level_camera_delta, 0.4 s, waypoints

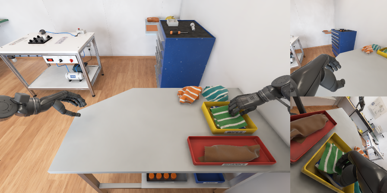R 485 528 431, 4 99 14, -100 3 2, 26, tips 15 27 124, 21 68 126, 4 67 125, -12 65 121, -28 67 109. L -272 403 357, 65 76 4, -13 17 -98, 36, tips 15 -22 124, 21 -72 125, 4 -73 125, -13 -73 121, -28 -74 109. Base. Head 0 40. Camera 574, 0 68 73, 100 0 0

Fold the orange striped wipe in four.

R499494500499500500498t500501500i500499500m500500500r500502500l500502500 L500500500500500500499t500500500i500500500m500500500r500500500l500500500 B500500500
